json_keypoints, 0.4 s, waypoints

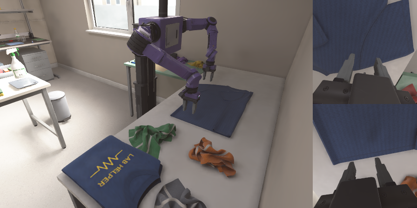R 421 -304 862, 1 0 -100, 100 -6 1, 49. L 359 232 863, 1 0 -100, -100 6 -1, 50. Base. Camera 722 -1154 1416, -46 73 -50, 85 53 0
{"right": {"points": [420.0, -304.1, 982.2, 386.7, -301.9, 861.9, 455.4, -305.8, 862.5]}, "left": {"points": [358.1, 231.8, 982.6, 324.4, 233.6, 862.3, 393.8, 229.7, 862.9]}, "base": [0.0, 0.0, 0.000]}

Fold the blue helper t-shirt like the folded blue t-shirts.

{"right": {"points": [327.7, -299.4, 937.9, 294.2, -297.1, 817.7, 362.8, -301.1, 818.1]}, "left": {"points": [228.9, 201.8, 938.3, 194.6, 203.6, 818.2, 264.1, 199.6, 818.5]}, "base": [-0.2, 0.0, 0.000]}
